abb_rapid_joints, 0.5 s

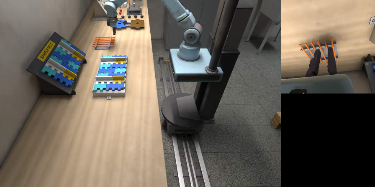R joints 20 38 11 88 -25 64 -25, 608 -132 123, 0 0 -100, -1 100 0, 20. Torso joints 485. Base. Camera 407 1194 738, 1 -73 -68, -100 0 -1
MoveAbsJ [20.5,38.2,10.8,88.2,-25.3,63.7,-25.0], vmax, fine, tool0;
g_MoveTo 20.0;
Set_torso [485.1];
Set_base [0.0,0.0,0.0];

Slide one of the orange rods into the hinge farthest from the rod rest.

MoveAbsJ [28.7,49.4,9.3,71.3,-27.5,70.5,-38.9], vmax, fine, tool0;
